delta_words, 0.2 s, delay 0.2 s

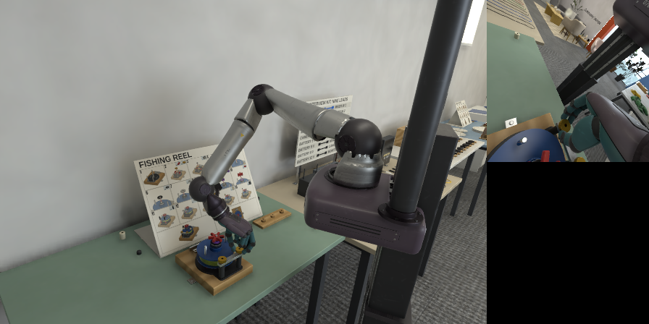R 24 625 874, 4 100 -1, 99 -4 -12, 18, tips 14 28 124, 24 62 126, 6 62 125, -10 43 56, -22 42 51. Base. Camera 732, 2 35 94, 100 -6 0

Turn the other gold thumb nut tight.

R right 0 ccw 11 close 1t500499500i500501500m500501500r500500500l500500500 B500500500
